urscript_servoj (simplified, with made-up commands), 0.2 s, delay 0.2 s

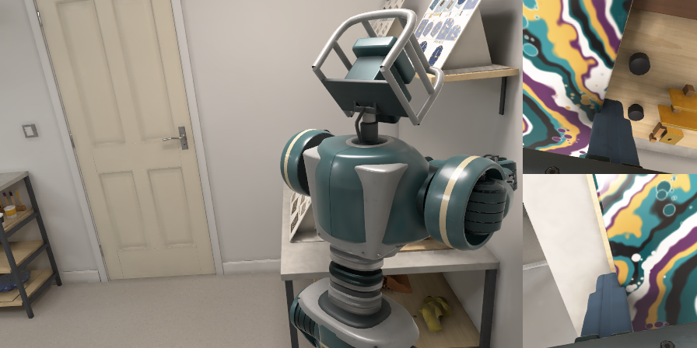R joints 81 -14 -101 56 -93 78 -68, 457 134 96, 0 0 -100, 66 75 0, 0. L joints 80 43 -99 56 -77 56 -32, 627 328 96, 26 -23 -94, 66 75 0, 0. Torso joints 464. Base. Camera -674 -570 770, 55 77 -33, 79 -60 -11
right: servoj([1.4111, -0.2390, -1.7579, 0.9799, -1.6168, 1.3596, -1.1828])
right: rq_move(255)
left: servoj([1.4037, 0.7453, -1.7205, 0.9826, -1.3355, 0.9758, -0.5589])
left: rq_move(255)
set_torso([0.464])
set_base([0.000, 0.000, 0.0000])

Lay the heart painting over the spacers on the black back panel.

right: servoj([1.4120, -0.2384, -1.7577, 0.9827, -1.6175, 1.3588, -1.1806])
right: rq_move(252)
left: servoj([1.4048, 0.7476, -1.7207, 0.9865, -1.3358, 0.9759, -0.5569])
set_base([-0.014, 0.011, 0.0000])
